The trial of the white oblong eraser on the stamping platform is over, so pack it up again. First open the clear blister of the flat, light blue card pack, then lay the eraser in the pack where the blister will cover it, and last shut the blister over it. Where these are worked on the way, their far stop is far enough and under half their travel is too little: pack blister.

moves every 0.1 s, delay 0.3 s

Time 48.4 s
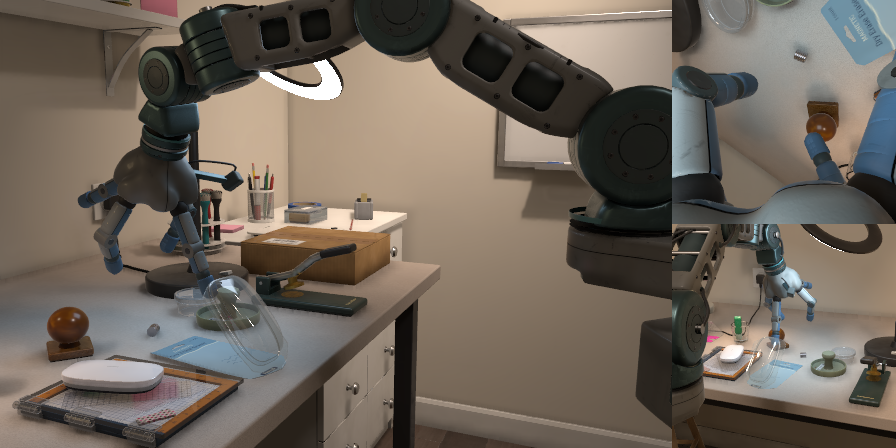C509 R433544474471590531448512416074t500453658i624500638m500546658r376500638e518471432

R524489485498501496500
R528493483498500496500
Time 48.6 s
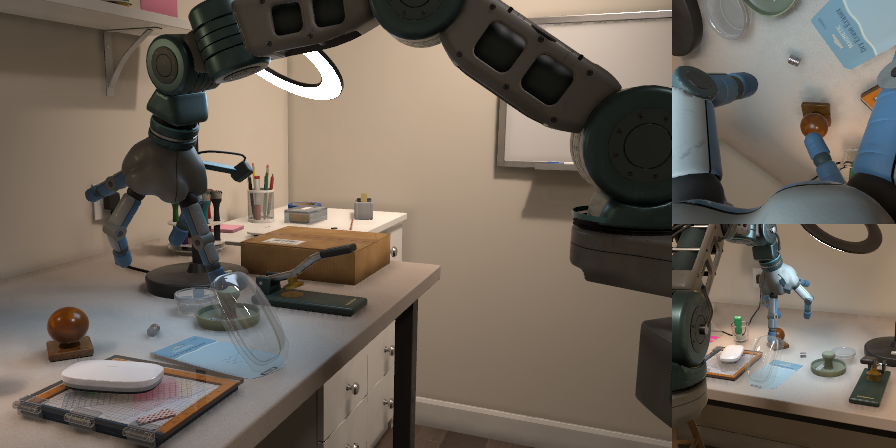C509 R437541472472591530448512416074t500453658i624500638m500546658r376500638e522466431

R532496482498500497500
R533500480498501497500
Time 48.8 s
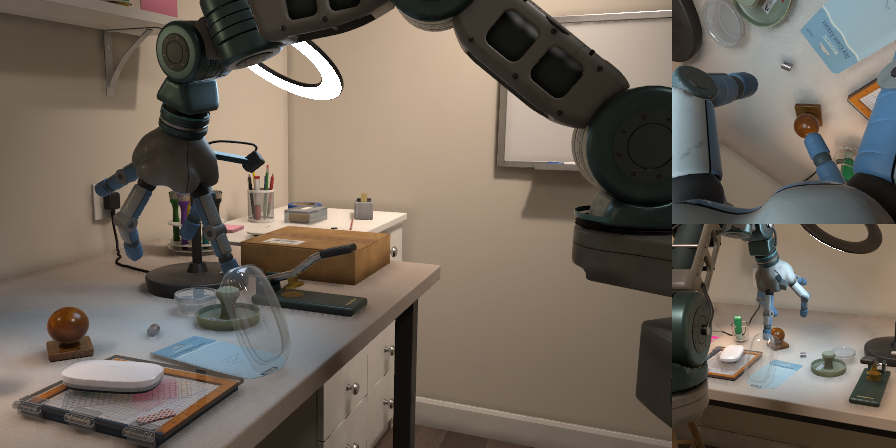C509 R441539470473592530447512416074t500453658i624500638m500546658r376500638e524464430

R532505479497501496500
R530509481497500496500
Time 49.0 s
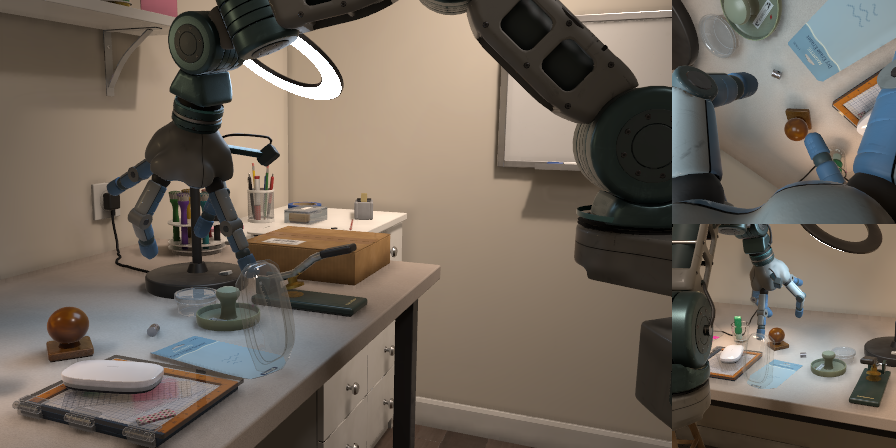C509 R448538466475593529448512416074t500453658i624500638m500546658r376500638e528460429

R526512485498500496500
R522513487498501497500
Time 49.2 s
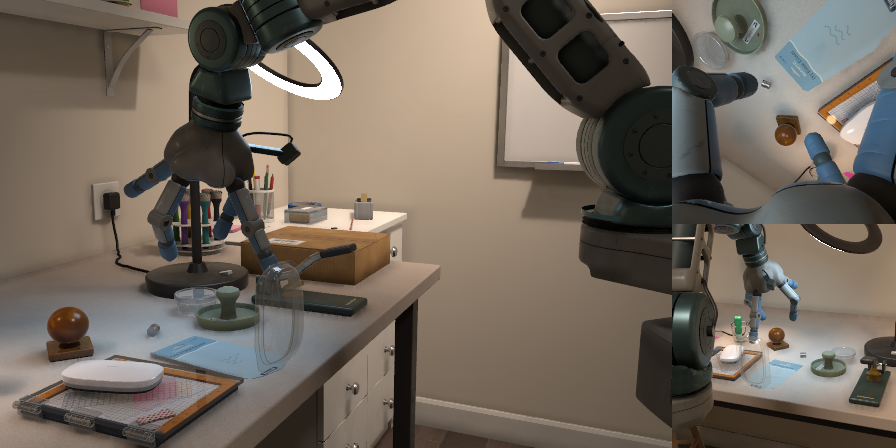C509 R456539460478594527447512416074t500453658i624500638m500546658r376500638e536454428

R519514488498501497500
R518514490
